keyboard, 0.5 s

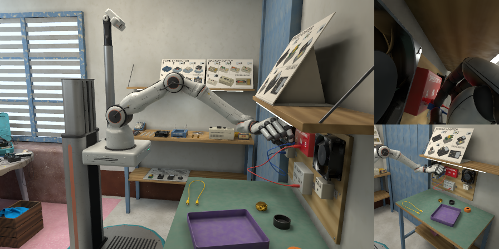R 421 256 988, 45 56 -69, -5 -76 -65, 0, tips 24 53 155, 26 78 157, 9 64 88, -14 62 79, -32 60 72. Base. Camera 1297, 0 18 98, 100 -1 0

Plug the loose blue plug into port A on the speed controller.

> r3 w4 thumb 1 4 -3 index 2 -4 -4
